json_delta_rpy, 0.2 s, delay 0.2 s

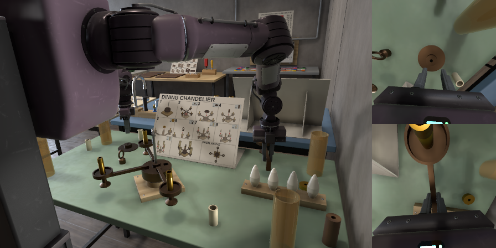R 526 -451 863, 0 0 -100, 19 -98 0, 11. L 626 234 876, 0 0 -100, 88 48 0, 34. Base. Camera -360 -500 1308, 87 36 -33, 37 -93 -5

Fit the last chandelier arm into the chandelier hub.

{"right": {"position": {"x": -10.2, "y": 25.0, "z": 34.1}, "rotation": {"roll": 0.0, "pitch": -0.1, "yaw": -6.7}, "grip": 0.00}}
